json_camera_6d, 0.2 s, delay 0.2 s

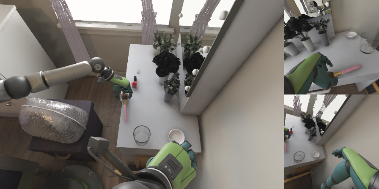R 50 167 398, -2 49 87, 74 -58 34, 96, tips 15 -12 123, 21 106 124, 4 106 125, -13 107 122, -28 104 102. L -96 15 878, 5 80 60, -99 12 -8, 24, tips 15 -20 124, 15 -74 125, 6 -43 74, -10 -40 66, -22 -39 60. Camera 824, 2 -49 -87
{"right": {"position": [0.050, 0.167, 0.398], "rotation": [-0.673, -0.648, 0.356, 0.739, -0.580, 0.342], "gripper": 0.096, "thumb": [0.015, -0.012, 0.123], "index": [0.021, 0.106, 0.124], "middle": [0.004, 0.106, 0.125], "ring": [-0.013, 0.107, 0.122], "little": [-0.028, 0.104, 0.102]}, "left": {"position": [-0.096, 0.015, 0.878], "rotation": [0.137, 0.593, -0.793, -0.989, 0.120, -0.081], "gripper": 0.024, "thumb": [0.015, -0.020, 0.124], "index": [0.015, -0.074, 0.125], "middle": [0.006, -0.043, 0.074], "ring": [-0.010, -0.040, 0.066], "little": [-0.022, -0.039, 0.060]}}

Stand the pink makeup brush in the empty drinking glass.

{"right": {"position": [0.050, 0.167, 0.398], "rotation": [-0.673, -0.648, 0.355, 0.739, -0.580, 0.342], "gripper": 0.096, "thumb": [0.015, -0.012, 0.123], "index": [0.021, 0.106, 0.124], "middle": [0.004, 0.106, 0.125], "ring": [-0.013, 0.107, 0.122], "little": [-0.028, 0.104, 0.102]}, "left": {"position": [-0.092, 0.028, 0.899], "rotation": [0.118, 0.590, -0.798, -0.992, 0.108, -0.067], "gripper": 0.025, "thumb": [0.014, -0.020, 0.124], "index": [0.015, -0.074, 0.125], "middle": [0.006, -0.044, 0.074], "ring": [-0.010, -0.040, 0.066], "little": [-0.021, -0.039, 0.059]}}
